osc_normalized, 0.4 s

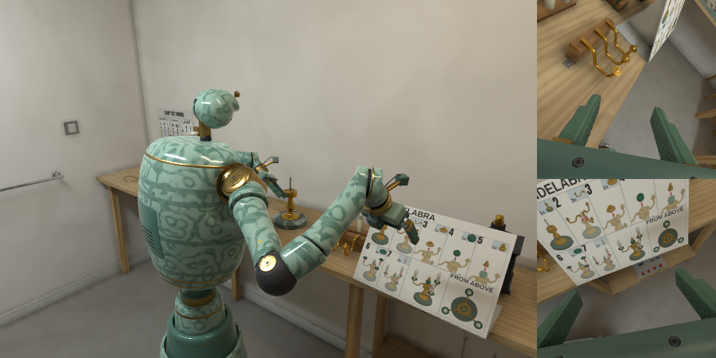R 337 -556 306, 64 1 -77, 1 -100 -1, 110. L 419 35 216, 22 -78 -59, -77 -51 39, 60. Base. Camera -422 -1038 726, 56 77 -31, 81 -59 -1

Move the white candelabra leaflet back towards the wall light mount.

[0.000, 0.000, 0.000, 0.000, 0.000, 0.000, -1.00, 0.000, 0.000, 0.000, 0.000, 0.000, 0.000, -0.08, -0.011, -0.497, -0.062]
